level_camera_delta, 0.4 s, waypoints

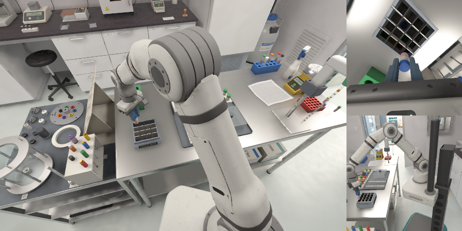R -179 576 463, 1 100 -1, -51 0 -86, 21. Base. Head 13 51. Camera 700, 0 78 63, 100 0 0

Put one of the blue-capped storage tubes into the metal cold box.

R495499496500500500495 B500500500
